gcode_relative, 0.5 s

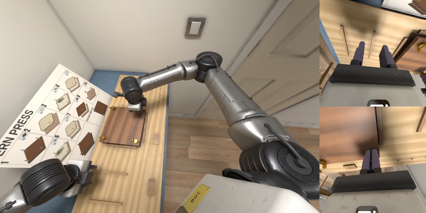R 482 -127 94, 0 0 -100, 71 -71 0, 3. L 363 192 113, 0 0 -100, 71 -71 0, 40. Base. Camera 209 -42 605, 36 -31 -88, -65 -76 0

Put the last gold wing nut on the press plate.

T1 G91 G1 X-0.4 Y-1.3 Z-3.0 A0.0 B0.0 C0.0 S42.7
